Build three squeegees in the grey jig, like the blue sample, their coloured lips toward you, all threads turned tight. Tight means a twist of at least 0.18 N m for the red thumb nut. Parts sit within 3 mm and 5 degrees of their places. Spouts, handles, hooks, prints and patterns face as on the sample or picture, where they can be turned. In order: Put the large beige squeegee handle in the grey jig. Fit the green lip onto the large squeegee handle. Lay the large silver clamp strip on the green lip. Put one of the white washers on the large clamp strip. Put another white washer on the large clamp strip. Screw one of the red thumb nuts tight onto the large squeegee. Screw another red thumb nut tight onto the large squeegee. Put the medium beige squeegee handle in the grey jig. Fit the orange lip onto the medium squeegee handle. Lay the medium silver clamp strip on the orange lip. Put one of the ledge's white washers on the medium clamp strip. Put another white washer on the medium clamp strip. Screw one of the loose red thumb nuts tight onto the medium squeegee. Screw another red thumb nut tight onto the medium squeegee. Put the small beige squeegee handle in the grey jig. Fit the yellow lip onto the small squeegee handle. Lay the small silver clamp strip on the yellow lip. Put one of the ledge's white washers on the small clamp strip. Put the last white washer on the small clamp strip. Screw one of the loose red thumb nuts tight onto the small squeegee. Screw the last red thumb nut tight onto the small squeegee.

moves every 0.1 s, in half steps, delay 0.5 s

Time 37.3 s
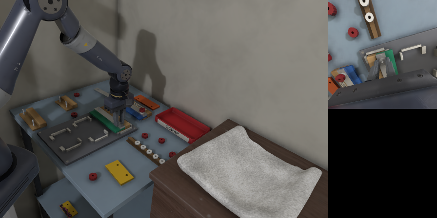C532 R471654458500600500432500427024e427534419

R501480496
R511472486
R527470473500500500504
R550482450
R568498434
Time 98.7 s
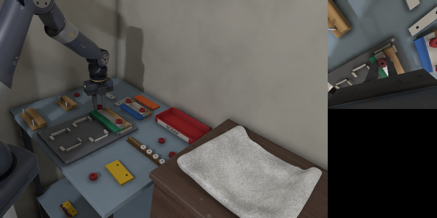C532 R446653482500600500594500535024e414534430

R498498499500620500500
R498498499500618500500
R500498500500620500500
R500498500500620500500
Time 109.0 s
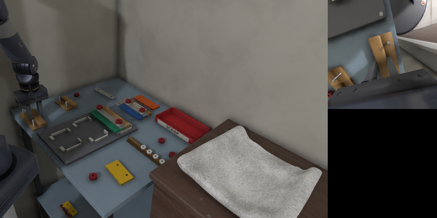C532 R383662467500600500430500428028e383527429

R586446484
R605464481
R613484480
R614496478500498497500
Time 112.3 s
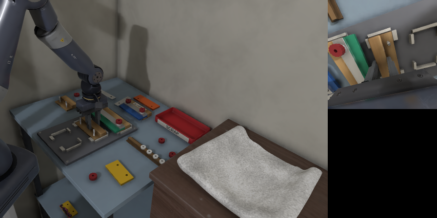C532 R445658456500600500431500427028e416529420

R502478501
R507460508
R516450518500500500524
R536460544501498498500
R556478570
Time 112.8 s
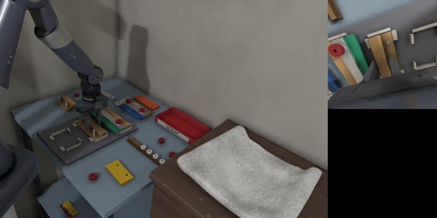C532 R445658456500600501431500427037e415529420

R568494588501500498500
R575498595502500497500
R576500594
R578500595504500498500
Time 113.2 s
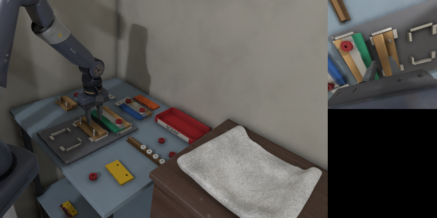C532 R448650459500600501431501427037e413527417

R577500597
R577498597504498498500
R577500597505498497500
R575502593
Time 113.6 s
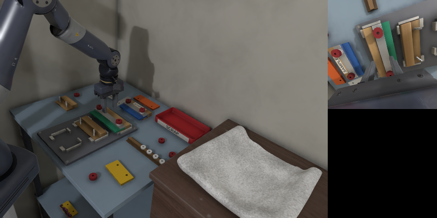C532 R463648478502600502432502427050e422537428

R565512582502500497500
R557520573504500495500
R542516554
R526508531
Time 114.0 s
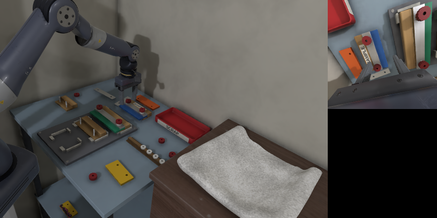C532 R479648499502600504433504426061e431554440

R513500516
hold
hold
hold
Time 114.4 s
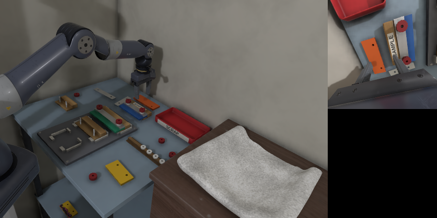C532 R493652516504600505433506426061e439577449

hold
hold
hold
R498496499
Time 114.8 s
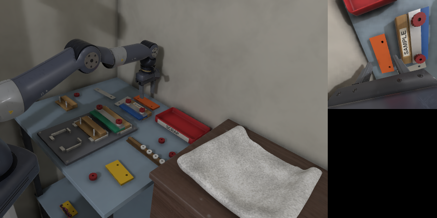C532 R495652519504600506433507426061e440583450

hold
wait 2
R500502497
R500508497
R500522497
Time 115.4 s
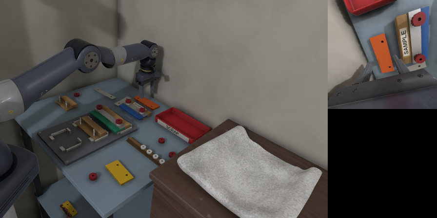C532 R495652519505600506433507426061e439583450

R498532499
R498538499
R498534499
R497526498
R498512499500500500460
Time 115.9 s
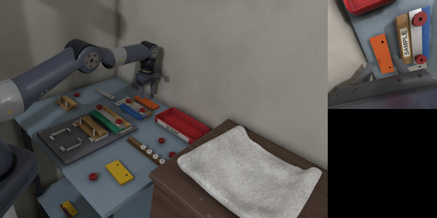C532 R495654519505600506433507426061e440583450

R498502499500500500460
R500500497500500500460
hold
hold
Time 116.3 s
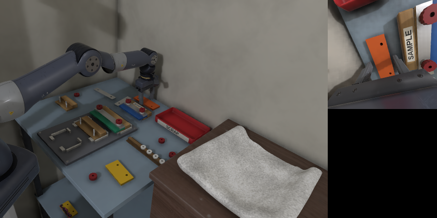C532 R495662519504600506433507426061e440587451

hold
R498498499500500500460
R498498499500500500460
R498496499500500500490
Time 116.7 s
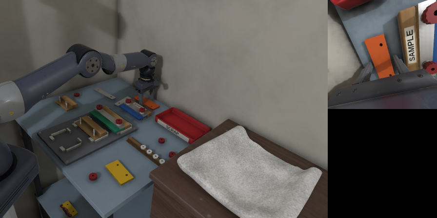C532 R495663519504600506433507426061e440587451

R498490499501500498490
R497480498501498498490
R492456488500486500500
R480436477497472500500
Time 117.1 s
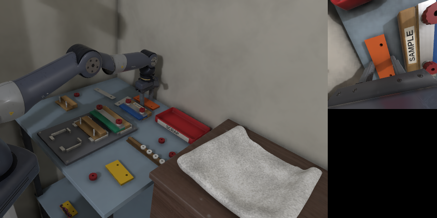C532 R495663519504600505433507426048e440587451

R464426456496446499500
R447440435496420499500
R439462423494406501500
R435484418493400499500
R432496418493398499500
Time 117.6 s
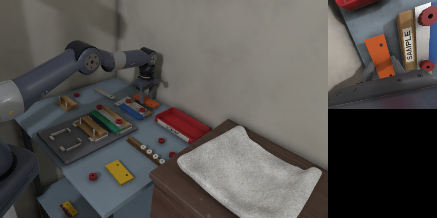C532 R494657517504600506438507422048e439577449

R432498418493398502500
R434498417493398502500
R434498417496396502500
R434498417496396502500
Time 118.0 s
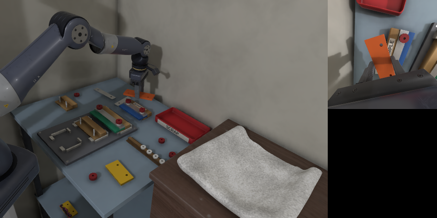C532 R483646504503600505493505400048e431553439

R435498418495398503500
R434498419496398505500
R434500419498396506500
R435500418498396506500
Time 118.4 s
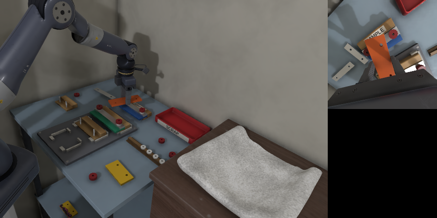C532 R469646487501600502564501423048e423539430

R437502419498400506500
R440506427498408506500
R449510436499418507500
R465508457499444504500
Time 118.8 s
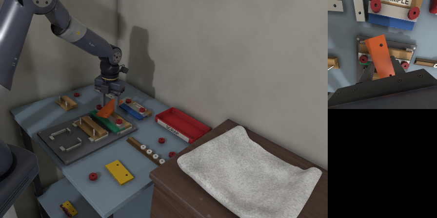C532 R455646469499600499599501490048e415529420

R482502478500472503500
R492500491499488502500
hold
R500500500500500500500
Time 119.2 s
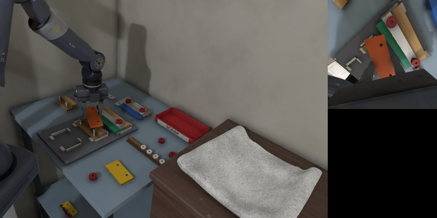C532 R442647453496600496582505557048e409523413

hold
hold
R501502498
R500506500
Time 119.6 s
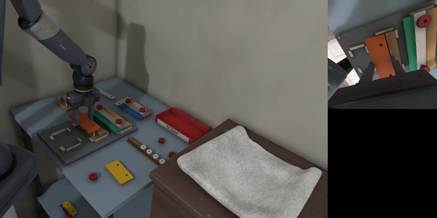C532 R438648449496600495568507573048e408523411

R500512500
R500516500
R498520499
R498520499
R500514500
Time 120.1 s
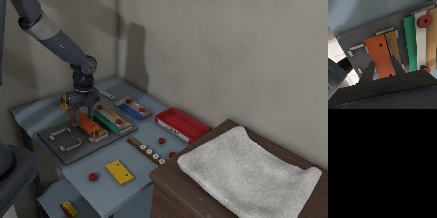C532 R438649449496600495569507572048e409523412

R501506498
R501502498
hold
hold
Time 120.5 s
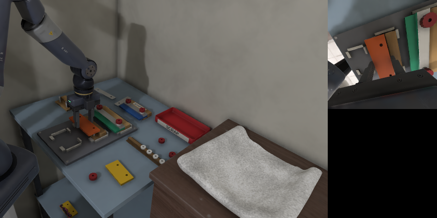C532 R438653449496600495569507572048e411525415

hold
hold
R500500500
hold
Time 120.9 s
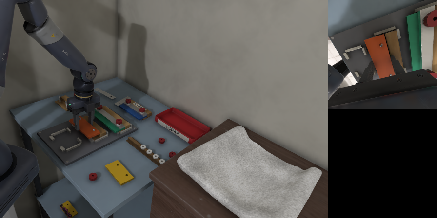C532 R438654449496600495569507572048e411525415

hold
hold
R500500500500502500510
R500500500500502500509
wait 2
R500494500
R501484498
R500472497
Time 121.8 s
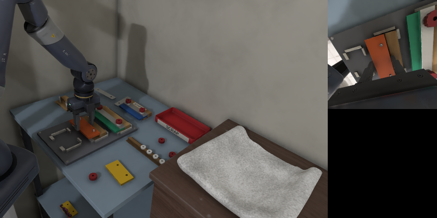C532 R438655449496600495569507572058e412525416

R498460499
R500462510502498501500
R500480528
R504494557500498500481
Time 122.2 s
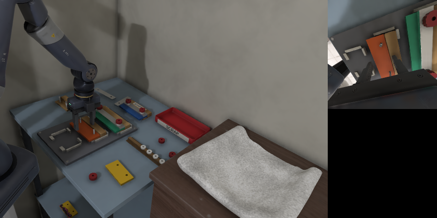C532 R438653449496600495569507572057e411525415

R504500588501496498500
R504500608502496497500
R505500616502496497500
R505500619504496498500
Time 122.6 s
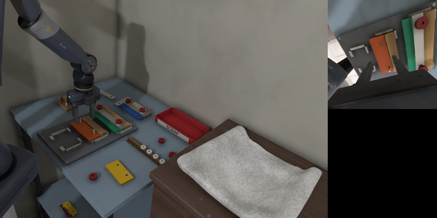C532 R438646452495600496569506572057e408523412

R504500621503494500500
R504500621503494500500
R505500622504496498500
R507502620504496498500
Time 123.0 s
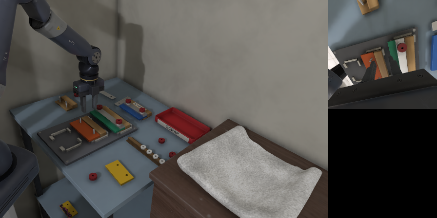C532 R439646473497600496567505574038e409529424

R507506620504496498500
R506518615504496498500
R505530603504496498500
R503528579504496498500
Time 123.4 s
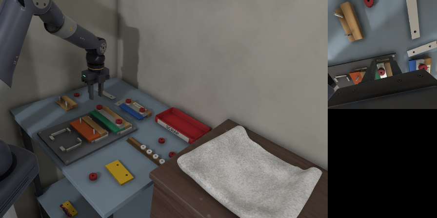C532 R440646500498600498564503577038e411539438

R503516548
R502502520
hold
R500498500
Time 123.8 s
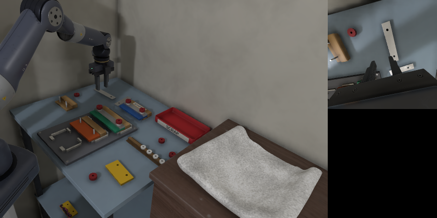C532 R441650524499600499561501579038e413557453

hold
hold
R500502497
R501508498
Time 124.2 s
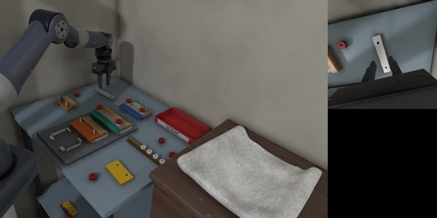C532 R441652531499600500561500580038e413563457

R501522498
R501532498
R500536497
R498534499
R498526499
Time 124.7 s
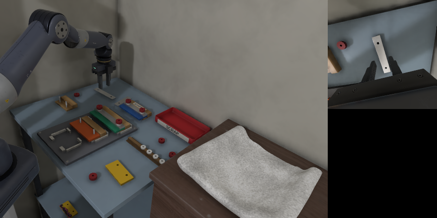C532 R441653531499600500561500580038e413564457

R501512498501500498462
hold
R500500497500500500500
R498498499
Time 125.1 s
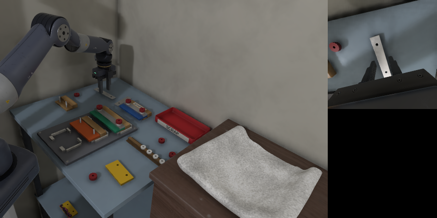C532 R441661531499600500561500580038e414567459

hold
R498490499
R501478496
R501454483
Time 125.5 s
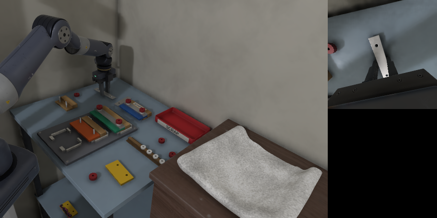C532 R441663531500600501561500580026e414568459

R499434463
R498430432500502500500
R499440402500504500500
R500462385500506500500
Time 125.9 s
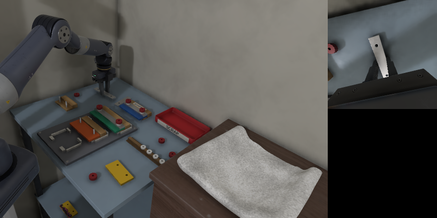C532 R441661531500600501561500580025e414567459

R499484379
R499496376497504500500
R497498378499504502500
R497498378500504500500
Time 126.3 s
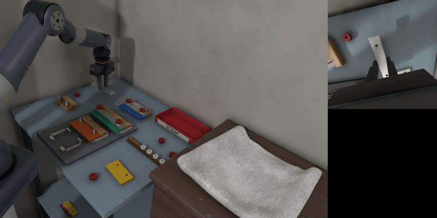C532 R441648518500600501562499579025e412549448

R497498375500506500500
R496500379
R498502381497504500500
R499506389497504500500
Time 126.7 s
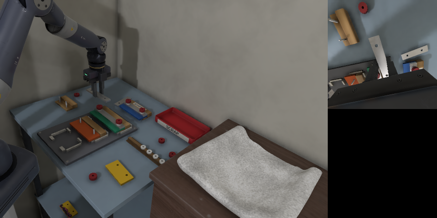C532 R441646492500600501564499577025e410535433

R499510405498504499500
R499508438
R499502466
R500500487
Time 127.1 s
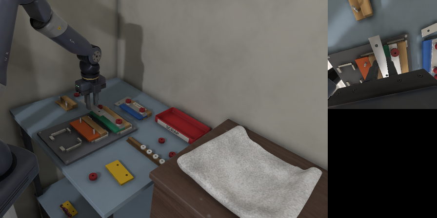C532 R440646466500600501567499574025e408525418

hold
hold
R500502500502502501500
R501508498
